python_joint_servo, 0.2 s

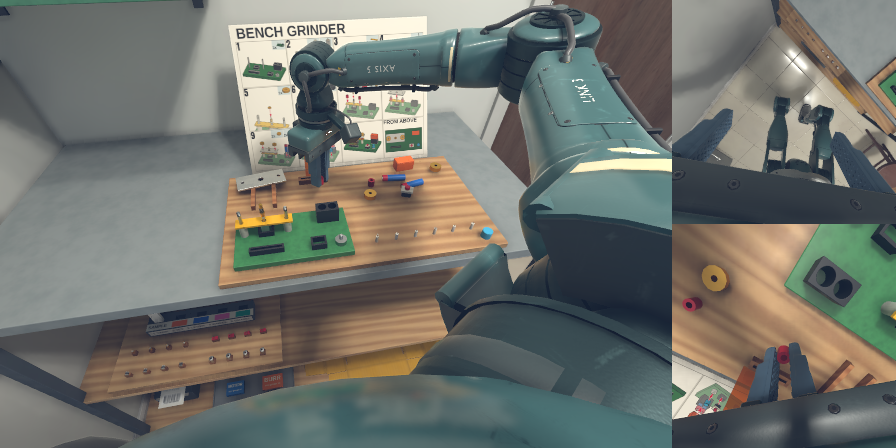R joints 102 58 -110 90 -83 80 15, 492 -349 63, 0 0 -100, -26 96 0, 13. L joints 147 40 -114 101 134 -98 55, 376 179 340, 0 0 -100, 0 -100 0, 110. Torso joints 332. Base. Head -40 46. Camera 91 -52 441, 53 -45 -72, -65 -76 0
right.servo_j([1.788, 1.013, -1.925, 1.574, -1.455, 1.403, 0.265])
right.gripper.move(0.013)
left.servo_j([2.559, 0.692, -1.986, 1.758, 2.330, -1.711, 0.959])
left.gripper.move(0.110)
torso.move(0.332)
base.move(0.000, 0.000, 0.000)
head.move(-0.702, 0.800)

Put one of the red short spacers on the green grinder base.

right.servo_j([1.824, 0.979, -1.892, 1.612, -1.434, 1.458, 0.187])
right.gripper.move(0.010)
